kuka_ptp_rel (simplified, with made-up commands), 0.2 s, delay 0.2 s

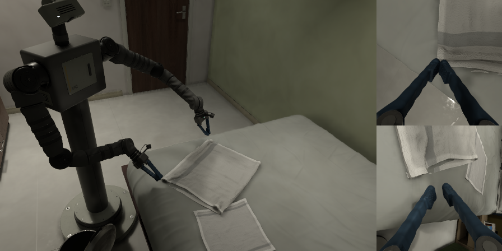R joints 23 9 -77 82 -7 -75 24, 505 49 641, 79 8 -61, 62 -10 78, 14. L joints 33 54 -55 66 67 -56 16, 568 558 649, 34 16 -93, -20 -95 -24, 0. Camera 1096 -800 1717, -37 73 -57, 88 47 4

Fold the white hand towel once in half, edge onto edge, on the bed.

R: PTP_REL {A1 -0.10, A2 0.14, A3 0.05, A4 0.27, A5 0.03, A6 0.12, A7 -0.08}
L: GRIP(0.3)
